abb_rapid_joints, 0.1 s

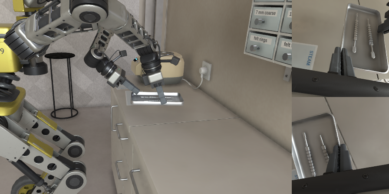R joints -54 137 39 108 88 -53 71, 496 -254 90, 33 -7 -94, -20 -98 0, 3. L joints 100 -10 -112 104 43 -81 116, 422 -129 90, 77 -16 -62, -21 -98 0, 2. Torso joints 230. Camera 211 -1076 415, 24 91 -34, 97 -25 4
T_ROB_R: MoveAbsJ [-53.5,136.6,39.3,108.0,88.4,-52.7,71.3], vmax, fine, tool0;
T_ROB_R: g_MoveTo 2.5;
T_ROB_L: MoveAbsJ [100.5,-9.7,-112.4,104.4,42.8,-81.1,115.8], vmax, fine, tool0;
T_ROB_L: g_MoveTo 2.4;
Set_torso [230.0];

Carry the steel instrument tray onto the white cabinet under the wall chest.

T_ROB_R: MoveAbsJ [-52.6,132.7,38.5,108.2,86.9,-55.2,73.4], vmax, fine, tool0;
T_ROB_R: g_MoveTo 0.0;
T_ROB_L: MoveAbsJ [101.1,-10.7,-112.9,101.2,42.2,-74.9,111.8], vmax, fine, tool0;
T_ROB_L: g_MoveTo 0.0;
Set_torso [231.0];
